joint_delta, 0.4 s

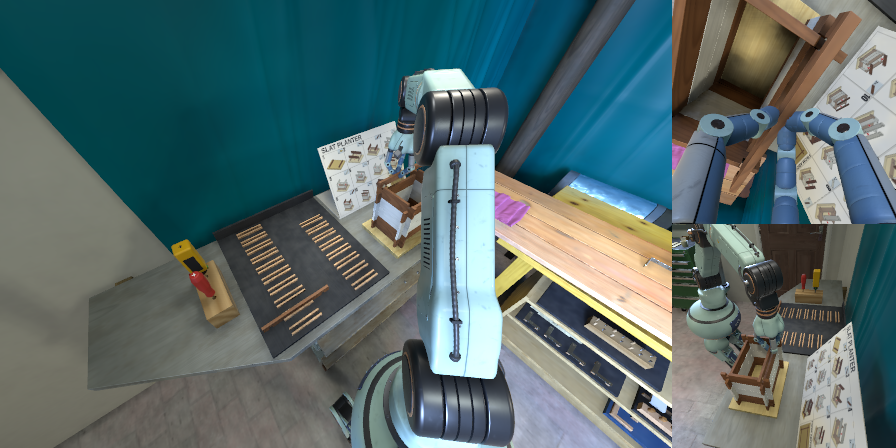R joints 42 35 64 3 76 -42, 444 -400 243, -3 -2 -100, 100 0 -3, 3, tips 0 -13 146, 5 6 143, -5 6 143. Torso joints 290. Base. Head -36 47. Camera 36 163 691, 55 -40 -73, -59 -81 0

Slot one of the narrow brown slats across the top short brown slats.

R499503510500487500514t500524485i477484480m523484480 B500500500
